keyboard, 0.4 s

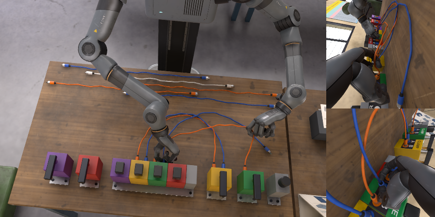R 25 1193 322, -34 68 -65, 94 24 -24, 0, tips 13 36 107, 25 56 109, 6 45 63, -14 42 56. L 420 1171 423, -8 72 -69, 97 22 13, 25, tips 17 -18 109, 27 -75 110, 6 -44 75, -13 -40 67. Base. Camera 1234, 2 90 43, 100 -2 0

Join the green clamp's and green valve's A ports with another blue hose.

L> d33 f15 s30 q22 x12 thumb 0 -1 0 index 0 3 0 middle 0 0 1 ring 0 1 0
